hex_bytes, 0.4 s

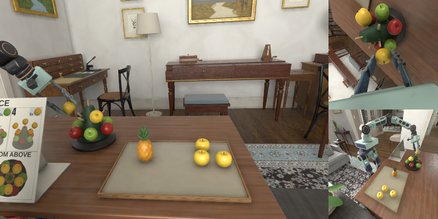R -427 249 823, 44 81 39, -60 59 -54, 49. Base. Camera 417, -2 33 94, 100 5 0

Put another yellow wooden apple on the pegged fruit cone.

86C7E483D800800800AFF800800800
